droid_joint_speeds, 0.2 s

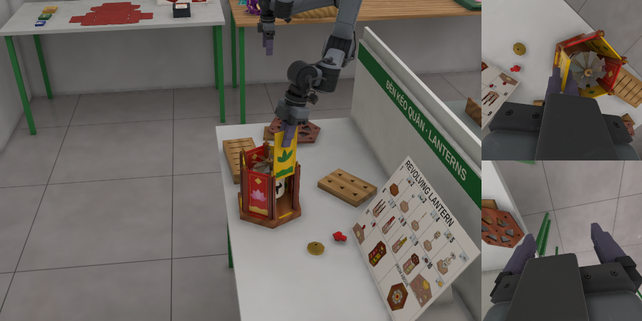R joints -23 17 -15 121 67 -100 -46, 261 -293 268, 0 0 -100, 0 -100 0, 94. L joints 10 -1 67 98 -52 -89 12, 342 579 299, 24 12 -96, 46 -89 0, 8. Torso joints 745. Base. Camera 597 1887 1080, -8 -84 -54, -99 10 -2

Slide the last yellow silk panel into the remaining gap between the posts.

[0.01, 0.00, 0.00, 0.00, 0.00, 0.00, 0.00, 0.00, -0.46, 0.23, -0.48, -0.37, 0.32, 0.60, 0.22, 0.94, 0.000, 0.000, 0.000, 0.00]
